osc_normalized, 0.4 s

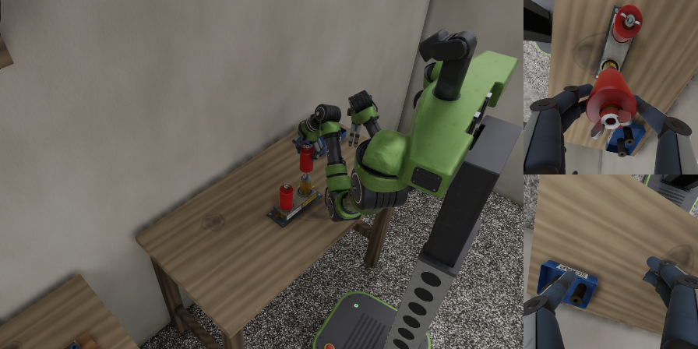R 417 -413 1051, 1 0 -100, -35 94 0, 99, tips 0 -59 145, 12 58 147, -12 57 147. L 504 -155 1089, 0 -1 -100, 100 6 0, 49, tips 0 35 145, 12 -32 146, -12 -31 146. Base. Camera -148 1029 2304, 42 -57 -70, -81 -58 -2

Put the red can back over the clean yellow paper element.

[0.000, 0.000, 0.000, 0.000, 0.000, 0.000, -0.58, 0.000, 0.000, 0.000, 0.000, 0.000, 0.000, 0.000, 0.000, 0.000, -0.008, 0.000, -0.328, 0.000, 0.000, 0.000, 0.46, 0.000, 0.000, 0.000, 0.000, 0.000, 0.000, 0.000, 0.000, 0.000, 0.000, 0.000, 0.000]
